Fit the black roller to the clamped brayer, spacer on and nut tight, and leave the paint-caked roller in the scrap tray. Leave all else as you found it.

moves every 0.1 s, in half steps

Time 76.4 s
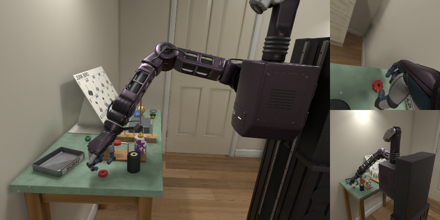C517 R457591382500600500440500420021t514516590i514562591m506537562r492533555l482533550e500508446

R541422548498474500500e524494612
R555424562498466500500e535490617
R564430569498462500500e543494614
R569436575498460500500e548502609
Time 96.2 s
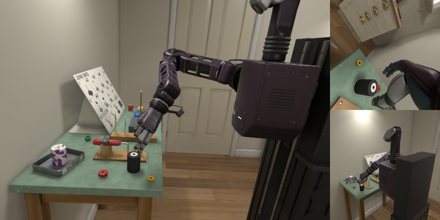C517 R485575392453588504490500401059t513504605i520575605m506575605r492534555l482532550e509512476

R496512496
R492526497
R488542497
R484550498
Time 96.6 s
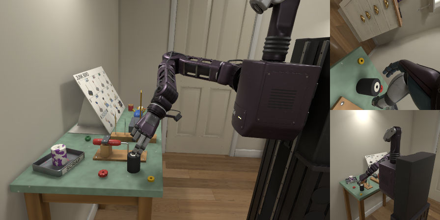C517 R483580392453588504490500401059t513504605i520575605m506575605r492534555l482532550e508516475

R486546500
R488536499
R492526499
R494520499
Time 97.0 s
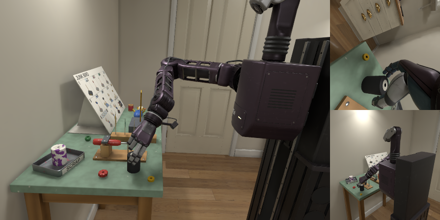C517 R481587392454588504490500400059t513504605i520575605m506575605r492534555l482532550e508522475

R496512498
hold
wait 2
Rt500505500i500495500m499495500
hold
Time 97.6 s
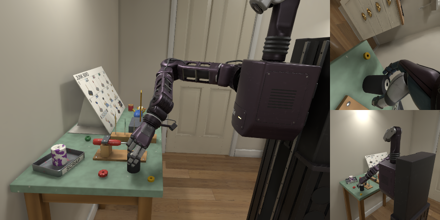C517 R480588392453588504490500401057t513504605i520574605m506574605r492534555l482532550e508523474

Ri500495500m500495500
Rt500504500i500495500m500495500
Rt500504500i500495500m500495500
Rt500504500i500495500m500495500
